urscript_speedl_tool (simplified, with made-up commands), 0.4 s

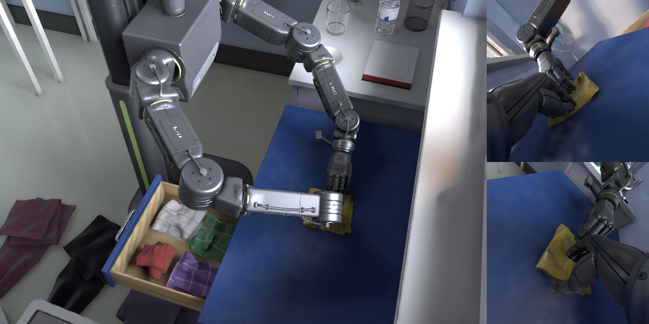R 177 1090 702, -6 100 -6, 35 7 93, 56, tips 13 5 104, 18 73 105, 3 73 105, -11 73 102, -23 75 92. L 212 1095 794, -12 88 -46, 23 47 85, 0, tips 11 -38 104, 17 -42 105, 3 -39 105, -11 -38 103, -23 -40 92. Base. Camera 1217, -2 77 64, 100 3 0

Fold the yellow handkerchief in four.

right: speedl(in_tool([-0.003, -0.062, 0.005, 0.00, 0.00, 0.00]), a=5)
right: rq_move(79)
right: set_thumb([0.000, 0.000, 0.000])
right: set_index([0.000, 0.000, 0.000])
right: set_middle([0.000, 0.000, 0.000])
right: set_ring([0.000, 0.000, 0.000])
right: set_little([0.000, 0.000, 0.000])
left: speedl(in_tool([0.000, 0.000, 0.000, 0.00, 0.00, 0.00]), a=5)
left: rq_move(255)
left: set_thumb([0.000, 0.000, 0.000])
left: set_index([0.000, 0.000, 0.000])
left: set_middle([0.000, 0.000, 0.000])
left: set_ring([0.000, 0.000, 0.000])
left: set_little([0.000, 0.000, 0.000])
set_base([0.000, 0.000, 0.000])
